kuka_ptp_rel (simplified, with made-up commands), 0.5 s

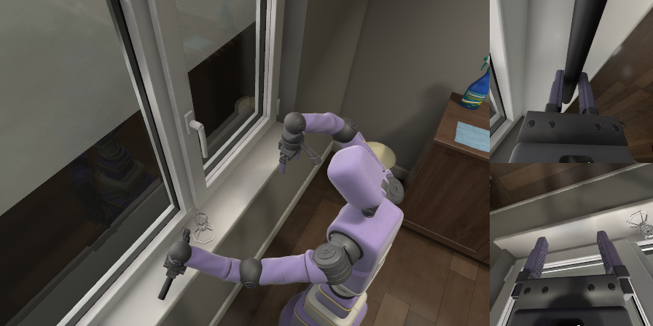R joints 125 14 -77 76 117 -115 71, 327 -18 291, 0 0 -100, 0 100 0, 68. L joints 61 35 14 57 11 -103 82, 437 440 72, 29 11 -95, -87 -39 -31, 19. Torso joints 400. Camera -48 617 1122, 44 -49 -75, -75 -66 -1

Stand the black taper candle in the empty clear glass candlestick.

L: PTP_REL {A1 -2.99, A2 -4.95, A3 11.52, A4 11.23, A5 4.17, A6 -2.35, A7 12.50}
L: GRIP(0.0)
